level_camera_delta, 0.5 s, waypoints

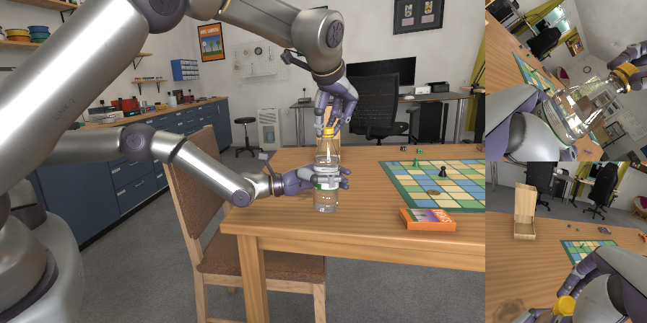R 192 135 681, -18 96 23, 81 1 59, 23, tips 17 31 137, 24 69 138, 5 72 138, -11 27 73. L 219 251 647, 74 -5 -68, -68 -1 -74, 8, tips 17 -43 133, 25 -74 136, 6 -60 134, -13 -68 132. Camera 1099, -3 28 96, 99 10 0

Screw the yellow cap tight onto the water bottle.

R499501500500556500485t501518495i499490497m500490496r500501497 L500502501499500500492t501486495i502506499m500504498r499503499
